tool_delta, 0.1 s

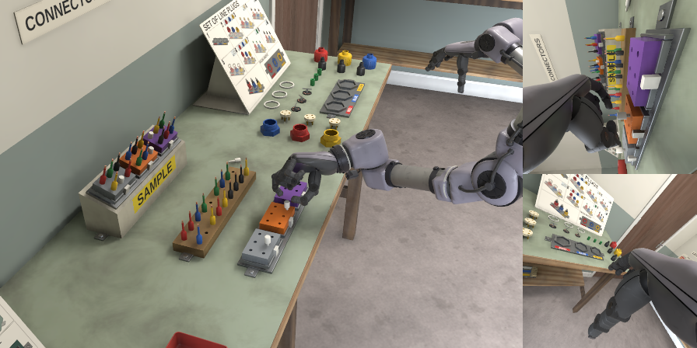R 526 644 1442, -15 97 17, -55 -23 80, 96, tips 15 -12 123, 26 105 124, 5 106 125, -16 106 122, -40 102 103. L 51 723 968, -52 53 -67, 85 25 -46, 11, tips 15 -28 108, 23 -65 110, 5 -44 74, -11 -40 66, -27 -38 59. Base. Camera 786, 0 56 83, 100 0 0

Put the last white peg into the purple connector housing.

L480494487500500500501t500500500i500500500m500500500r500500500l500500500
